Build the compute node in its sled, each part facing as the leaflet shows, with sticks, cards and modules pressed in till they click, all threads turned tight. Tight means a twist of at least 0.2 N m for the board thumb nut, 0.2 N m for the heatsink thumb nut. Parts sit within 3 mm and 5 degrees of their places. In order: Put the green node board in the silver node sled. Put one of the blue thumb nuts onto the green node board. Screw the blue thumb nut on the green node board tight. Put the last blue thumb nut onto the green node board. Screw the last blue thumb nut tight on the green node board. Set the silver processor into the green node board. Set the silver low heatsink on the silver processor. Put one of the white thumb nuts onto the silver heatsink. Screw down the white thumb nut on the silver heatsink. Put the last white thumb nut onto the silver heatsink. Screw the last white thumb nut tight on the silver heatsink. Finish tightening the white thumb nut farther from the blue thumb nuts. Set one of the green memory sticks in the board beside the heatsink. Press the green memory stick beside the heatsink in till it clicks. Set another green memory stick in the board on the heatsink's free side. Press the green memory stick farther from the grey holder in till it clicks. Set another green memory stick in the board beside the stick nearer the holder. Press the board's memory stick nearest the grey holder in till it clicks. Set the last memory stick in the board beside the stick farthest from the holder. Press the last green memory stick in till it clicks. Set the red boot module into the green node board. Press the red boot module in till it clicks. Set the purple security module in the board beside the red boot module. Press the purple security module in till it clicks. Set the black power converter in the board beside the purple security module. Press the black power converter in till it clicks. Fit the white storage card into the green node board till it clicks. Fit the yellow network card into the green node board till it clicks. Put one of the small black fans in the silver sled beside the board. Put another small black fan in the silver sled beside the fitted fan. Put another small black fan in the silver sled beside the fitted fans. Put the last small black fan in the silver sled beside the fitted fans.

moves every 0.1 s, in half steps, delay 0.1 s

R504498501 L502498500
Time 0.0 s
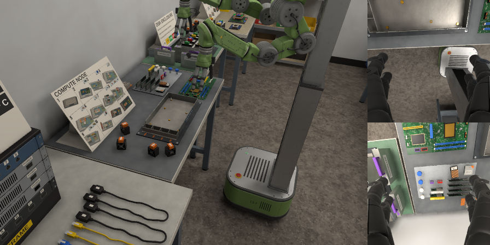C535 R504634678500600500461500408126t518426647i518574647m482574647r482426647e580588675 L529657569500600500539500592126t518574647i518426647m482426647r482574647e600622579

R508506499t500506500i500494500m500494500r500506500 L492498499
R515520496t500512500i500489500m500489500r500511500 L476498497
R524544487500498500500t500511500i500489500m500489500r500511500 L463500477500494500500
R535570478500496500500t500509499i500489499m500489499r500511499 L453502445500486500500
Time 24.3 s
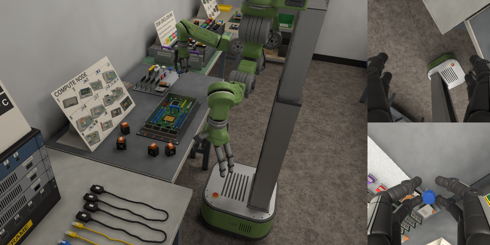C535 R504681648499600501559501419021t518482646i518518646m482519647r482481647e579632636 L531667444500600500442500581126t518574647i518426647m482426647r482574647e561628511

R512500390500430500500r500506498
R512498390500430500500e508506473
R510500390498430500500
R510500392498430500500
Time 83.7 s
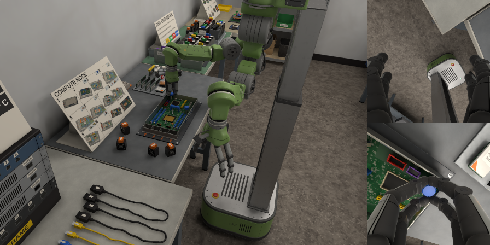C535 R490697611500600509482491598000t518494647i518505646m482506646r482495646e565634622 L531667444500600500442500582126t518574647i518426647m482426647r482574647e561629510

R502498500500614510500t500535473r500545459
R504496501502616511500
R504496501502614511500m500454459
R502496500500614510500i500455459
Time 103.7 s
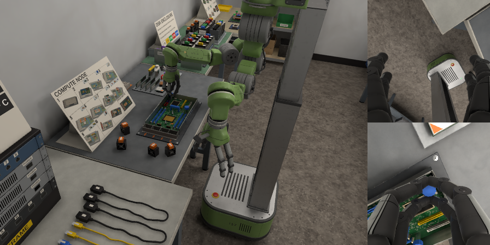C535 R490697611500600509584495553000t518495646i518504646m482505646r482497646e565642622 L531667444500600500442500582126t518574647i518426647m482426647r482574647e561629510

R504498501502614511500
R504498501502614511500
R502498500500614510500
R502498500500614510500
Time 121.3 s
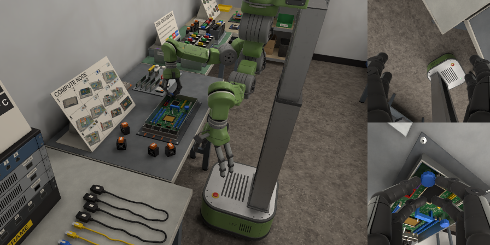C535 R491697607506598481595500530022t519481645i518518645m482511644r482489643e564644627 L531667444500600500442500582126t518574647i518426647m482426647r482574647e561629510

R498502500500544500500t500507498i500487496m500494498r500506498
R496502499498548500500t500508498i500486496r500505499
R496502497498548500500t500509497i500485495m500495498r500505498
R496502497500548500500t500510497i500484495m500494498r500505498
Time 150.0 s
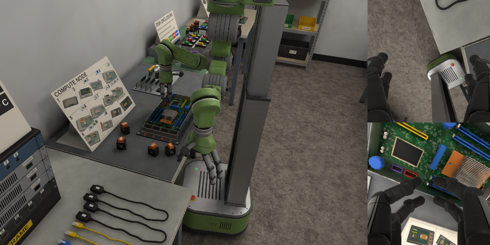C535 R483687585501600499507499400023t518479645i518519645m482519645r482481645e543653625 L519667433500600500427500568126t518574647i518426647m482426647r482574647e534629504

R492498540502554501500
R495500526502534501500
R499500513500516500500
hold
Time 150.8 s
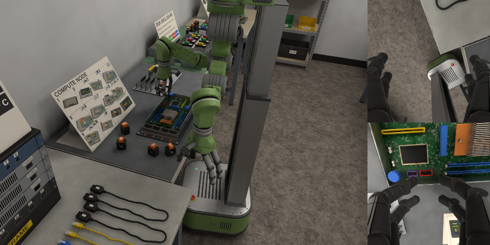C535 R481687594500600499465499406033t518476647i518525646m482524646r482476646e545653627 L519667433500600500427500568126t518574647i518426647m482426647r482574647e534629504

B464484500
B457481501
B458481501
B466484501
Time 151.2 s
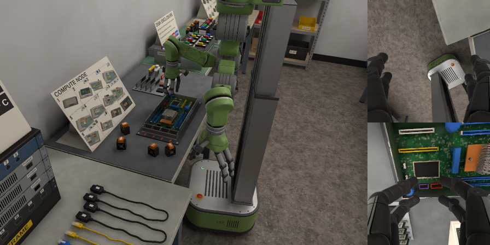C535 R495687598500600500465500406033t518476647i518525646m482524646r482476646e559653632 L533667437500600500427500568126t518574647i518426647m482426647r482574647e549628509

B480491500
hold
hold
hold
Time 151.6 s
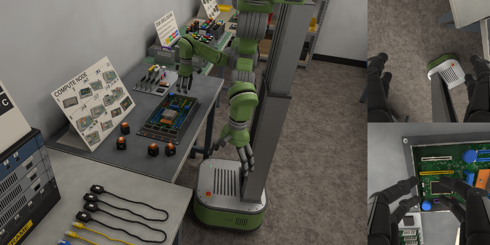C535 R506687602500600499465499406033t518476647i518525646m482524646r482476646e568653634 L545666441499600500427500568126t518574647i518426647m482426647r482574647e559629512

hold
hold
hold
hold
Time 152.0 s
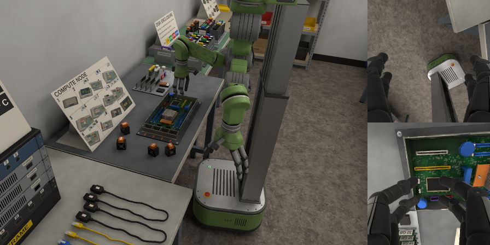C535 R504687601500600500465500406033t518476647i518525646m482524646r482476646e568653635 L542667440500600501427500568126t518574647i518426647m482426647r482574647e558629512

hold
hold
hold
R492500514
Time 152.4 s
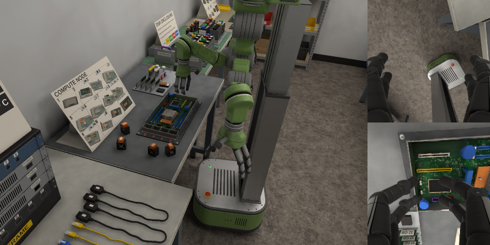C535 R505687601500600499465499406033t518476647i518525646m482524646r482476646e569653635 L544667440500600500427500568126t518574647i518426647m482426647r482574647e559629512

R484498532
R468498554
R454500572
R447502582
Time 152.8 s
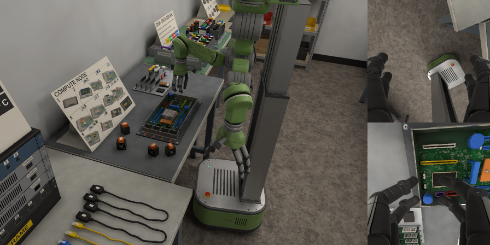C535 R499687610500600499465499406033t518476647i518525646m482525646r482476646e566652635 L544667440500600500427500568126t518574647i518426647m482426647r482574647e559629512

R445502587
R448502591
R451500592
R457498595
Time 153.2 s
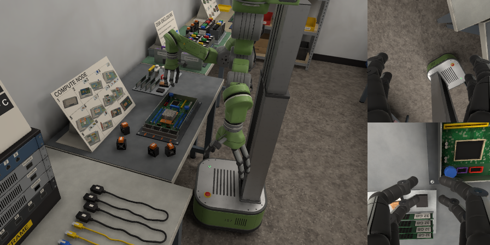C535 R489688626501600499465499406033t518476647i518525646m482525646r482476646e560651637 L543667440500600500427500568126t518574647i518426647m482426647r482574647e559629512

R460498598
R464500598
R470500600
R478500602
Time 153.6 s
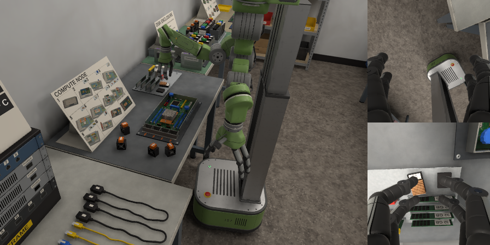C535 R479688647501600499465499406033t518476647i518525646m482525646r482476646e552649641 L543667440500600500427500568126t518574647i518426647m482426647r482574647e559629512

R484500602
R495500602
R505500605
R511502605
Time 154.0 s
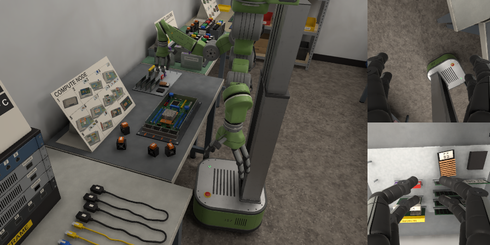C535 R475688669500600499465499406033t518476647i518525646m482525646r482476646e546647648 L543667440500600500427500568126t518574647i518426647m482426647r482574647e559629512

R512500603
R514500600
R512504592
R508508567
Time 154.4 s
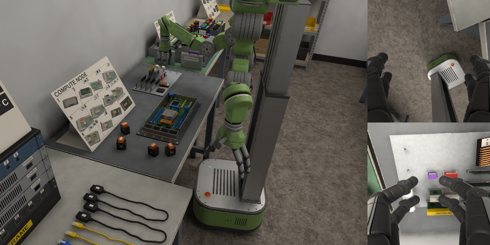C535 R477688691500600499465499406033t518476647i518525646m482525646r482476646e543645657 L543667440500600500427500568126t518574647i518426647m482426647r482574647e559629512

R506512537
R504508515
R503502503
hold
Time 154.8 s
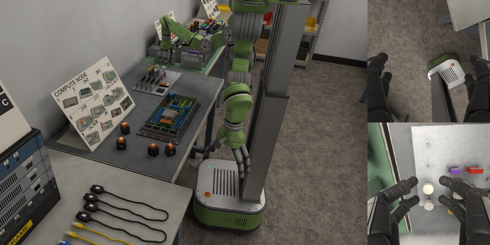C535 R478691702500600499465499406033t518476647i518525646m482525646r482476646e542644662 L543667441500600500427500568126t518574647i518426647m482426647r482574647e559629512

hold
hold
R502500501
R502506501
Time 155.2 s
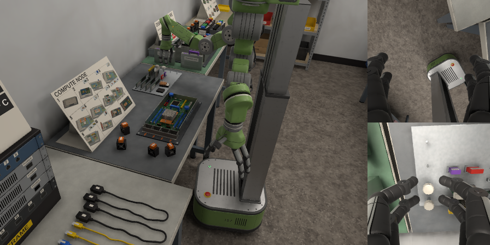C535 R478691701500600499465499406033t518476647i518525646m482525646r482476646e542645661 L543667440500600500427500568126t518574647i518426647m482426647r482574647e559629512

R502516501502500501500
R502526501
R500532500
R500532500
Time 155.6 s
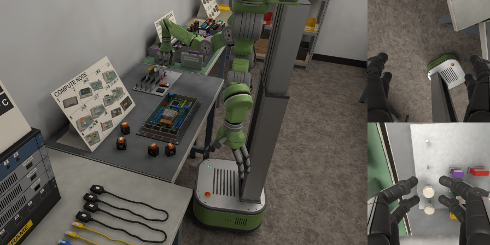C535 R478695701500600500465500406033t518476647i518525646m482525646r482476646e542646661 L543667440500600500427500568126t518574647i518426647m482426647r482574647e559629512

R502526501
R502518501
hold
hold
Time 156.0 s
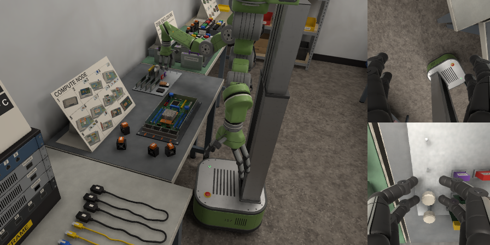C535 R478700702500600500465500406033t518476647i518525646m482525646r482476646e543648661 L543667441500600500427500568126t518574647i518426647m482426647r482574647e559629512

hold
Rt500505500i500495500m500496500r500505500
hold
Rt500505500m500496500
Rt500501500i500499500m500499500r500501500
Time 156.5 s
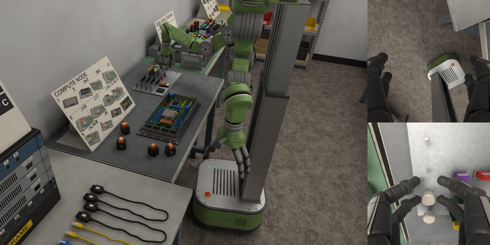C535 R478700701500600500465500406025t518480647i518521646m482522646r482479646e543648661 L543667440500600500427500568126t518574647i518426647m482426647r482574647e559629512

Rt500509497i500487496m500487496r500513496
Rt500519492i500474488m500474489r500527488
R502492501t500525487i500465481m500464481r500536480
R502478501t500493503i500508504m500499501r500500501
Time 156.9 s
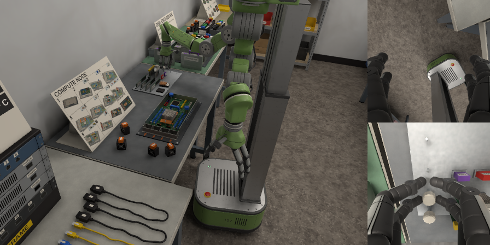C535 R478700702500600500465500406000t518493642i518505641m482518646r482482646e543648661 L543667440500600500427500568126t518574647i518426647m482426647r482574647e559629512

R502468501
R502466501t500489504i500515506m500500501
R502474501i500508502
Rm500498500
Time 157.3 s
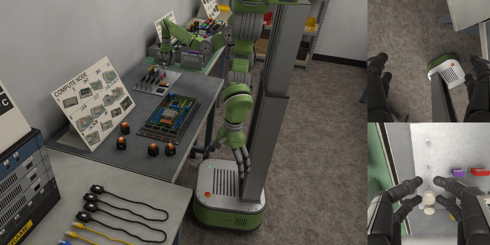C535 R478693702500600500465500406020t518482646i518517646m482520647r482480647e542646661 L543667440500600500427500568126t518574647i518426647m482426647r482574647e559629512

Rm500497500r500503499
hold
Rm500497499
Rm500497499r500504499
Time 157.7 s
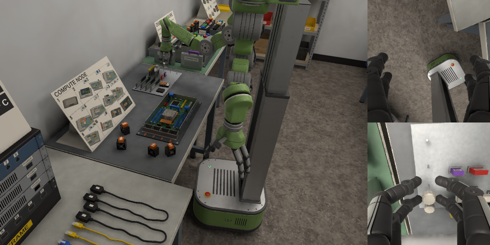C535 R478693702500600500465500406021t518482646i518518646m482520648r482480647e542646661 L543667440500600500427500568126t518574647i518426647m482426647r482574647e559629512

R502488501m500496498
R502474501
R504456486502494501500
R503442462501484498500r500505498
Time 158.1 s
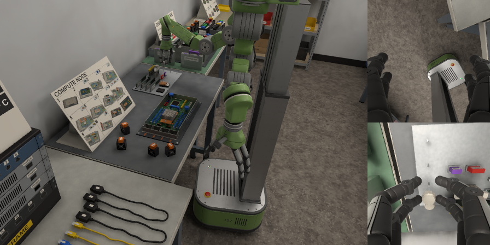C535 R478689701500600500466500406021t518482646i518518646m482519647r482480647e542645661 L543667441500600500427500568126t518574647i518426647m482426647r482574647e559629512

R504448434501472498500m500496499
R505474408501460498500
R505494393499452497500m500495499r500505499
R505500391499450497500
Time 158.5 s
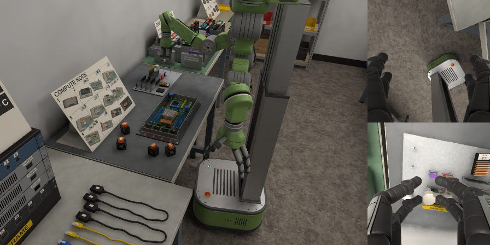C535 R479681682500600502494502400021t518482646i518518646m482519647r482481647e546643652 L543667440500600500427500568126t518574647i518426647m482426647r482574647e559629512

R505500393498452499500
R505500393496452498500m500494498
R505500393499452497500r500506498
R507500394499452497500
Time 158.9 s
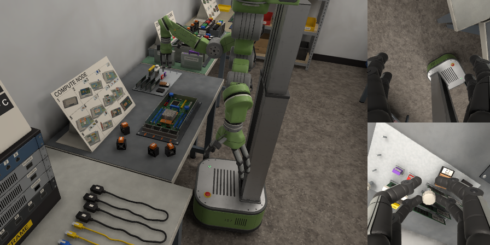C535 R480681661501600502526501403021t518482646i518518646m482519647r482481647e550643646 L543667440500600500427500568126t518574647i518426647m482426647r482574647e559629512

R507500394496452498500
R505500393496452498500m500494498
R505498393498452499500
R505500393498452499500r500507498
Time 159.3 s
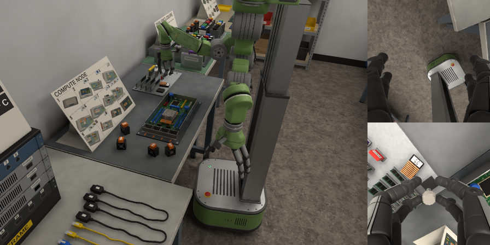C535 R480681638502600502559501419021t518482646i518518646m482519647r482481647e553643639 L543667440500600500427500568126t518574647i518426647m482426647r482574647e559629512

R507500394496452498500m500493498
R507498394496452498500
R505498393496452498500
R505498393498452499500
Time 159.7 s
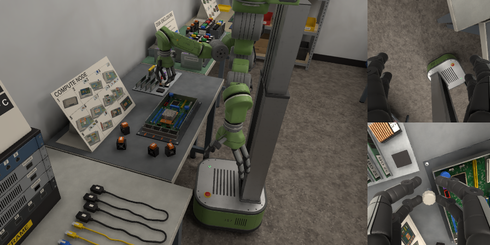C535 R481681614502600502584499446021t518482646i518518646m482519647r482481647e552641633 L543667440500600500427500568126t518574647i518426647m482426647r482574647e559629512

R505498393498452499500
R505500393496452498500
R504498395496452498500r500508497
R505498393496452498500
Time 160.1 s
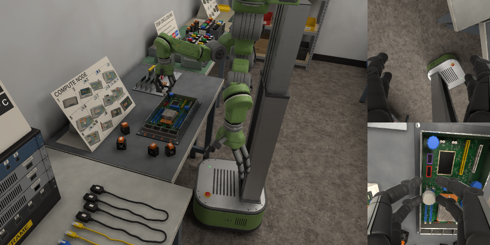C535 R482681587503600503599497484021t518482646i518518646m482519647r482481647e546639622 L543667440500600500427500568126t518574647i518426647m482426647r482574647e559629512

R504498395496452498500m500492497
R504498395496452498500
R505504398496454498500
R506516405496458498500m500492498
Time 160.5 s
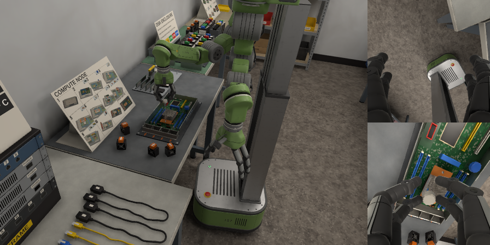C535 R483682566504600503599495516021t518482646i518518646m482519646r482481647e541636612 L543667440500600500427500568126t518574647i518426647m482426647r482574647e559629512

R504526430496468500500r500508498
R502532466497484501500
R499526491497494501500
R498512504m500491497r500509497
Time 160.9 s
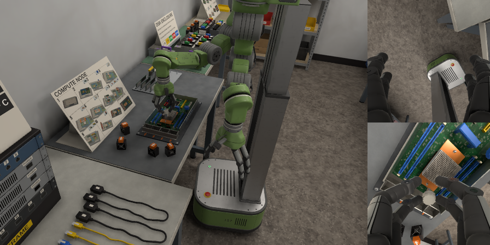C535 R484688553505600503593494536021t518482646i518518646m482519647r482481647e538634603 L543667440500600500427500568126t518574647i518426647m482426647r482574647e559629512

hold
hold
R502498501
hold
